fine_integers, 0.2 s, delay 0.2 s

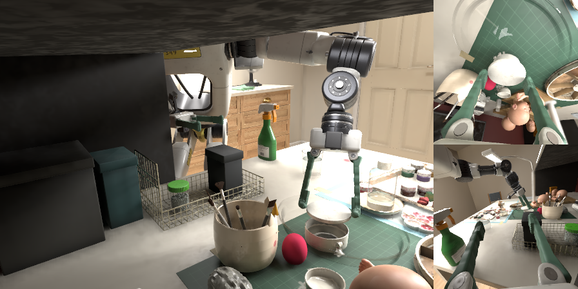R 328 165 182, 47 88 0, 88 -47 0, 106. L 694 501 78, 40 -11 -91, 26 97 0, 87. Camera 1275 394 377, -94 -21 -27, -20 98 -5
32753,16499,18239,-15588,-9407,-15594,10636,69421,50122,7759,3559,26901,-845,8710

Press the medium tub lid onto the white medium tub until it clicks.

32742,16495,18246,-15587,-9407,-15587,10636,71367,49564,6088,3542,26861,-784,8138
